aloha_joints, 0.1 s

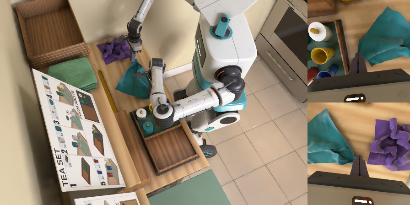R joints 104 43 -124 104 90 -59 39, 474 -212 33, 11 4 -99, 35 -94 0, 2. L joints 85 22 -99 113 -105 84 -66, 376 51 38, 10 4 -99, 35 -94 0, 2. Torso joints 288. Base. Camera 435 778 1230, -5 -49 -87, -100 6 3
[1.475, 0.382, -1.733, 1.980, -1.835, 1.468, -1.157, 0.01, 1.817, 0.748, -2.166, 1.821, 1.573, -1.024, 0.684, 0.01, 0.288, 0.000, 0.000, 0.000]

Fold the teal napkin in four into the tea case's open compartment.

[1.456, 0.380, -1.741, 1.991, -1.842, 1.458, -1.142, 0.02, 1.803, 0.760, -2.176, 1.830, 1.567, -1.024, 0.683, 0.02, 0.288, 0.000, 0.000, 0.000]
